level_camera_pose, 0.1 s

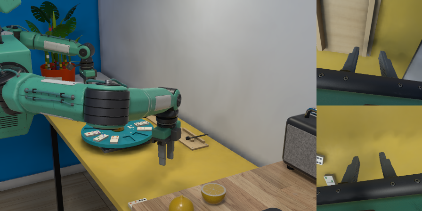R 28 616 1218, 0 100 1, 52 -1 86, 42. L -347 616 1940, 0 100 0, -46 0 89, 42. Base. Camera 1461, 0 33 94, 100 0 0
R507654555500600501552499586042 L413654735500600500454500589042 B500500500

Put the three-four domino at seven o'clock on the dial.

R514654542500600500546500589042
